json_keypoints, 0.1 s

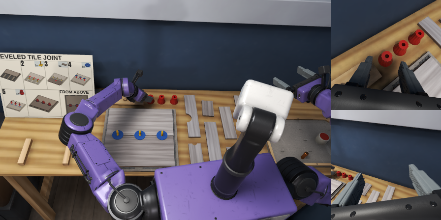R 416 -375 393, 94 16 -29, 22 -95 21, 94. L 679 109 66, 38 -53 -75, -82 -58 0, 56. Base. Camera -183 236 1048, 60 -16 -78, -19 -98 6
{"right": {"points": [302.3, -393.9, 427.8, 402.7, -320.5, 381.0, 428.3, -429.1, 404.7]}, "left": {"points": [633.6, 173.5, 156.2, 648.6, 87.4, 65.7, 710.2, 131.2, 65.8]}, "base": [0.0, 0.0, 0.000]}

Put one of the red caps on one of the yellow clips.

{"right": {"points": [302.7, -394.2, 427.6, 403.1, -320.8, 380.8, 428.7, -429.4, 404.4]}, "left": {"points": [636.7, 168.0, 148.1, 652.9, 82.9, 57.6, 712.0, 125.0, 57.6]}}
